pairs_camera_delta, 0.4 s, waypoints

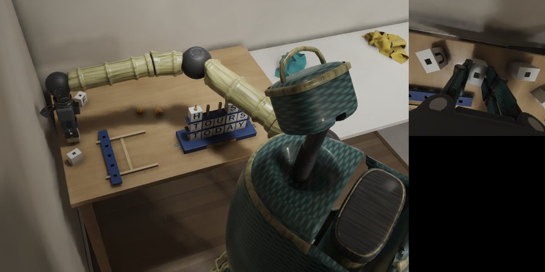R -513 -23 1469, -8 66 75, -24 -74 63, 31. Base. Camera 1178, 6 -66 -75

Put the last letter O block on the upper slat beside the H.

position x=+62 y=-29 z=-25 rotation rx=+1.2 ry=-14.0 rz=-16.1 grip=-10
